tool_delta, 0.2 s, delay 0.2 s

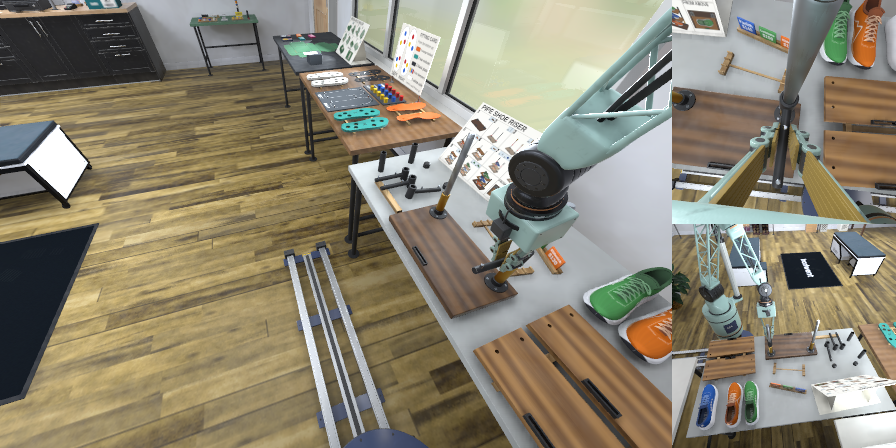R 438 544 365, 30 95 10, 30 0 -95, 18. Base. Head 37 48. Camera 731, 0 74 67, 100 0 0

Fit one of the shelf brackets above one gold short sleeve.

R496500513500500500482 B500500500 E500500
